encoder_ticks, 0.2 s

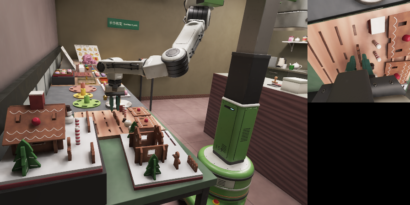R joints -51 58 101 96 -57 -84 40, 739 -52 53, 0 0 -100, -100 0 0, 21. Torso joints 595. Base. Camera 927 888 404, -38 -87 -31, -92 38 7
1471,2713,3193,3142,1394,1088,2501,21,595,0,0,2048

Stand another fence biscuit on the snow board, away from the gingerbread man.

1469,2711,3196,3139,1398,1092,2501,21,595,0,0,2048
